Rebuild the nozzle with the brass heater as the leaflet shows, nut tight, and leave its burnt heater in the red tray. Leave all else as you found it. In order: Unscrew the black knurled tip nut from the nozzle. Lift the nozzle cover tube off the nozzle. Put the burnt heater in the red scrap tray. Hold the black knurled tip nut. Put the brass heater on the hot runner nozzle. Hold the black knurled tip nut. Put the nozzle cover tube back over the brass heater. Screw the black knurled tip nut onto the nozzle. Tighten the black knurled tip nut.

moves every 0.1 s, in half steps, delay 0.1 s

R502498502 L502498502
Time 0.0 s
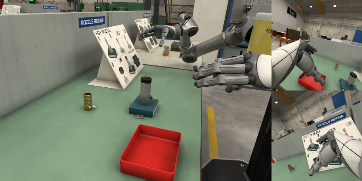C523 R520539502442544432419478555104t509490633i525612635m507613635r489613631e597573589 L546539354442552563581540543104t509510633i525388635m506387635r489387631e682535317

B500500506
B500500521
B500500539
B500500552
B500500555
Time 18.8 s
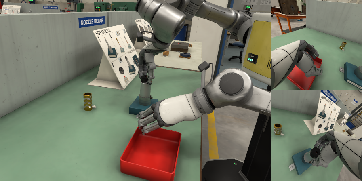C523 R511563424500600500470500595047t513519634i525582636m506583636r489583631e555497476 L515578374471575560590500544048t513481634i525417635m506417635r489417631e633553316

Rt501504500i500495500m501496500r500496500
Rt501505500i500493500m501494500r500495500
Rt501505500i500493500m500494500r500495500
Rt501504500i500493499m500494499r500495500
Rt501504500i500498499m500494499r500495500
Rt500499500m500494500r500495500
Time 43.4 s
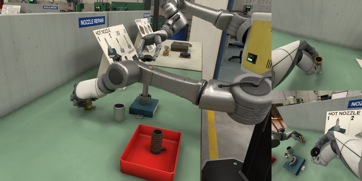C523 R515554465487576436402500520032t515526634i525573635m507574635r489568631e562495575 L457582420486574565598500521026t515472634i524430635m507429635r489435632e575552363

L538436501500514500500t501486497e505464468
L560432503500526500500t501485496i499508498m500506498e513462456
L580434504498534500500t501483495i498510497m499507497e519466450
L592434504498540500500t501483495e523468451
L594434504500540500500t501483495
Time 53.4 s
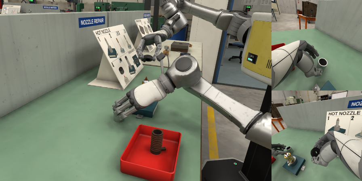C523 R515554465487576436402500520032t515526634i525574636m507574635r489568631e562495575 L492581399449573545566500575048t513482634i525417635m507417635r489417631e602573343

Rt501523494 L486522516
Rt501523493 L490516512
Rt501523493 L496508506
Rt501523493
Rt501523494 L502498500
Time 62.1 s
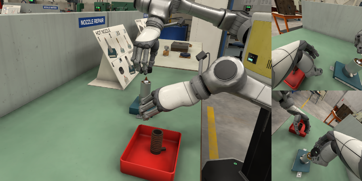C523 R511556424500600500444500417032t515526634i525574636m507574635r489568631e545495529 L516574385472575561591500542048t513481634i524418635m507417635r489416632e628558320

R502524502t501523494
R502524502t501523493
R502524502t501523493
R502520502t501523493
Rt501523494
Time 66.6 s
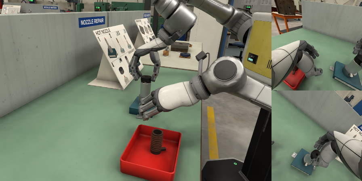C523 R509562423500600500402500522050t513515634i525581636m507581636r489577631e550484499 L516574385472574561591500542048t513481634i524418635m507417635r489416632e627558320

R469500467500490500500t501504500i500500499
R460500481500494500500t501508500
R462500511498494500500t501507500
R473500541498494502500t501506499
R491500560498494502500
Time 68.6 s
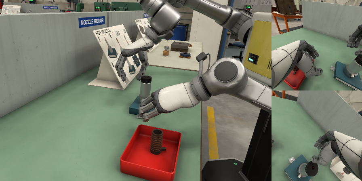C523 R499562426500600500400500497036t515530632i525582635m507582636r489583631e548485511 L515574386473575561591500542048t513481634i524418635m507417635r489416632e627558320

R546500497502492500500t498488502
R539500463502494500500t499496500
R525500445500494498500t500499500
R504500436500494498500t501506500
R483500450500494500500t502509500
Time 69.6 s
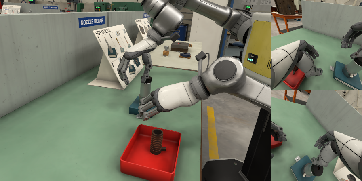C523 R500563418500600500401500484038t515528633i525582635m507582636r489583631e547489507 L516574385472574561591500542048t513481634i524418635m507417635r489416632e627558320

R517500560500492500500t498490501e499488552
R537502537500492500500t498487501
R546500503500494500500t498486501
R547500471500494500500t498488501
R535500449500494500500t499491501
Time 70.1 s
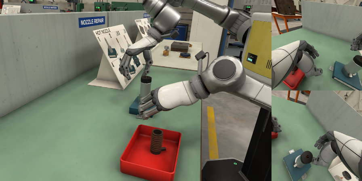C523 R505563427500600500402500479049t513517634i525582635m507582636r489583631e548485513 L516574386472575561591500542048t513481634i524418635m507417635r489416632e627558320

R516500436500494498500t500499500
R491500446500496498500t501505500
R473500469500496500500t501507500
R464498499498494502500t501507500
R463498529498494502500
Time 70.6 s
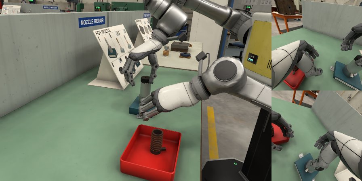C523 R504563414501600501404501474051t513515634i525582635m507582636r489583631e547489504 L516574385472574561591500542048t513481634i524418635m507417635r489416632e627558320

R469498551500494502500t501505500
R480500574500492500500
R508502568500492500500t499492501
R533502545500492500500t498488501
R548500507500492500500t498488501
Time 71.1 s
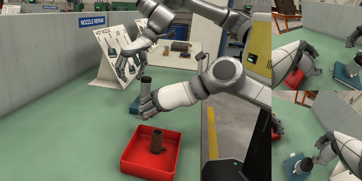C523 R500563426500600500405500469041t514525634i525582635m507582636r489583631e546488517 L515574386473575561591500542048t513481634i524418635m507417635r489416632e627558320

R547498475500494500500t499493500
R543502469500496500500t499496500
R536504487500498500500t500502500
R526502507t501505500
Rt501505500
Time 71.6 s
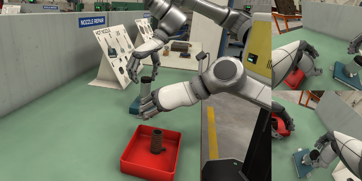C523 R510564423500600500407500464052t513514634i525582635m507582636r489583631e547487515 L516574385472574561591500542048t513481634i524418635m507417635r489416632e627558320

hold
hold
hold
Rt500501500
hold
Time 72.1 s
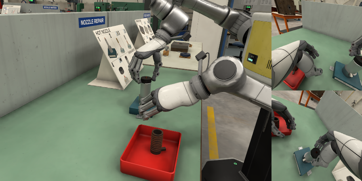C523 R511564424500600500406500465047t513519634i525582635m507582636r489583631e547486516 L516574385472574561591500542048t513481634i524418635m507417635r489416632e627558320

R502498506
hold
hold
hold
R492496496
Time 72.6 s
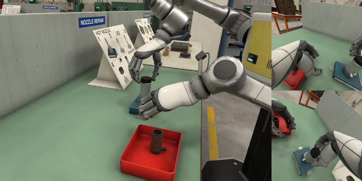C523 R511564424500600500406500465047t513519634i525582635m507582636r489583631e547486516 L516574385472574561591500542048t513481634i524418635m507417635r489416632e627558320

R482492486
R487494466500498500500
R493496450500496500500
R483498454500494500500t502509500
R467498475498494502500t502511499
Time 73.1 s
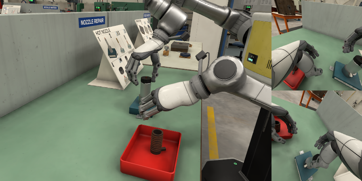C523 R508563415501600501407501462053t512513634i525582635m507582636r489583631e547489508 L516574385472574561591500542048t513481634i524418635m507417635r489416632e627558320

R458498509498494502500t502511499
R459498539498494502500t502509499
R468500563500494502500t501504500
R490500568500492500500t499496501
R517502550500492500500t498492502
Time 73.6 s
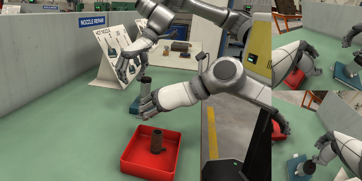C523 R499563423500600500409500458036t515530633i525582635m507582636r489583631e545491516 L515574386473575561591500542048t513481634i524418635m507417635r489416632e627558320

R537500527500494500500t498490501
R548498493500494500500t499493500
R547498467500494500500t499494500e503492474
R537498445500494498500e501500452
R520498438500496500500e499510444
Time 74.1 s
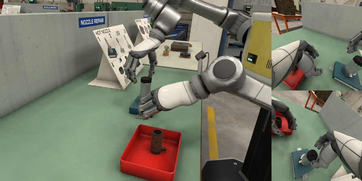C523 R509563421500600500412500452055t512511634i525582635m507582636r489583631e546489516 L516573386472575561591500542048t513481634i524418635m507417635r489416632e627558320

R491500450500496500500t501509500e497520452
R471500473500494500500t502510500e497520472
R458498505498494500500t501509500e494522502
R453498533498494500500t501508500
R459498559500494502500
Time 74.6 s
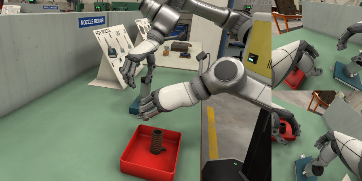C523 R503563414500600500414500448039t515527634i525582635m507582636r489583631e545493511 L516574385472574561591500542048t513481634i524418635m507417635r489416632e627558320

R482500566500494500500t499495500
R511500554500494500500t498490501
R535500533498492500500t498488501
R558500507500480500500t498491501
R564502494500468500500
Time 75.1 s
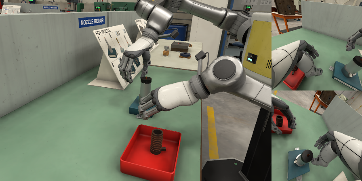C523 R504563426500600500418500443045t514521634i525582635m507582636r489583631e545492522 L516574386473575561591500542048t513481634i524418635m507417635r489416632e627558320

R544502493500464500500
R516500502500466500500t500501500
R502498504500466498500t500502500
R500500504500468498500
R500498502498480500500
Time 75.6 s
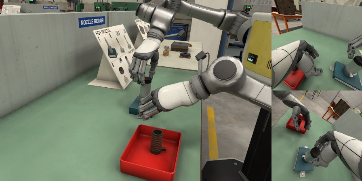C523 R511564424500600501442500419047t513519635i525582635m507582636r489583631e544498528 L516574386472575561591500542048t513481634i524418635m507417635r489416632e627558320

hold
hold
hold
Rt501503500i500499501m500497500r500498500
Rt501506500i500496501m500494500r500495500
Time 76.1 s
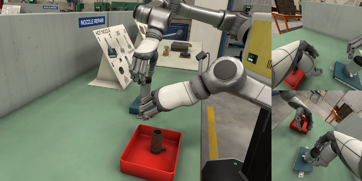C523 R511564424500600500444500417046t513519635i525582635m507582636r489582631e543500529 L516574385472574561591500542048t513481634i524418635m507417635r489416632e627558320

Ri500495500r500495500
Rt501506500i500493500m500494500r500495500
Rt501505500i500493500m500494500r500495500
Rt500500499i500494500m500494500r500495500
Rt501509498i499495499m500497499r500493500
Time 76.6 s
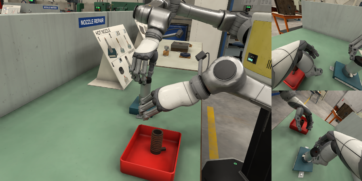C523 R511564424500600500444500417034t514524635i526575636m507574636r489574631e543500529 L516574385472574561591500542048t513481634i524418635m507417635r489416632e627558320

Rt502524493i498488496m499494497
Rt504537487i498481493m499491495
Rt504539485i498479492m499489495
R502498502500504500500t504538486i498478493
R502498500500528500500t504537486i497478493
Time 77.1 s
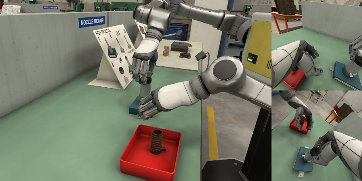C523 R511564424500600500443500418031t515527634i526574635m506574635r489569631e544499529 L516574386472575561591500542048t513481634i524418635m507417635r489416632e627558320

R504498500500558500500t504537486
R504498500502584500500t504537485
R504498498502602500500t504537486m500490497
R504498498500610502500t504537486
R502498496500612502500t504537485i496477492m501491497
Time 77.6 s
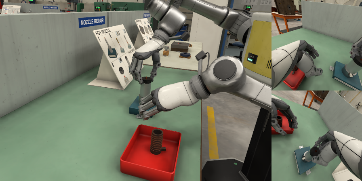C523 R512564424501600499403501477030t515528634i527574635m506574635r489568631e547486513 L516574386472575561591500542048t513481634i524418635m507417635r489416632e627558320

R500498502502612502500t504537486
R498498506504610502500t504537486i495479493m500486496e523506387
R500498510504590500500t503536486i496482494m499483495
R502498512502568500500t504536486
R504498516502558500500t503534486m499481493r500493498
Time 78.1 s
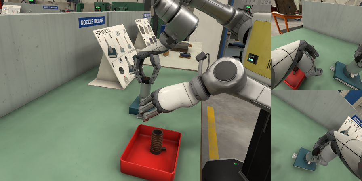C523 R511564422500600499417501556028t515529634i527568634m508578636r489570632e552487490 L516574385472574561591499542048t513481634i524418635m507417635r489416632e627558320

R506498516502556500500t503534486i496486495r500492497
R508498516502556500500t504536486i496485495m498485495r500495498
R510498516502556500500t504536486r500497499
R514498516502556498500t504535486i496487495r500495499
R516498516502554498500t504534486
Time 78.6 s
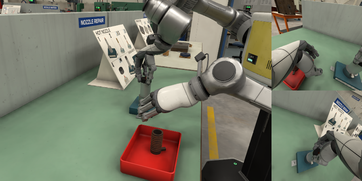C523 R509564422499600499452500588025t515530634i527564634m508577636r488570632e554493480 L515574385473574561591499542048t513481634i524418635m507417635r489416632e627558320

R518498516502536498500t504535486
Rt504536486r501495498
Rt504536485r501499499
Rt504536485
Rt503528491i497489496m499489497r500498499
R514500510t501510498i499496499m500496499r500499500
Rt500499500i500501500m500501500r500499500
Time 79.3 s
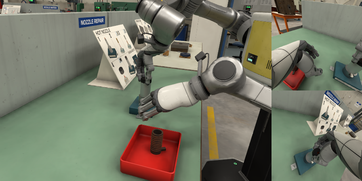C523 R510564423499600500465500594028t515528634i527567634m507577636r489568631e555495477 L515574385473574561591499542048t513481634i524418635m507417635r489416632e627558320

Rr500501500
R512496508i499500500m500501500
R506480506t500501499i499499499m500502500r500502500
R502462504t500500499i499500499m500503500r500504500
R498446510t500497499i499505499m500506499r500509500
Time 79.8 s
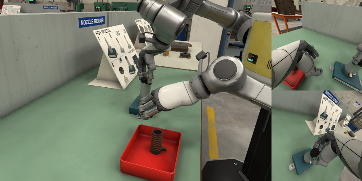C523 R511562424500600500466500594036t514523634i528572635m507579636r489569631e555494477 L516574386472575561591500542048t513481634i524418635m507417635r489416632e627558320

R496444518498500502500t499493500i498511501m500508500r500512500
R491458526494492510500t499492500i498513501m499509499r500513500
R491476530492482518500t499491501i499512501m499510500r500513500
R487486538487476524500t498491500i499511500m500510499r500512500
R485490546485476524500t499493500i499508500m500506500r500508500
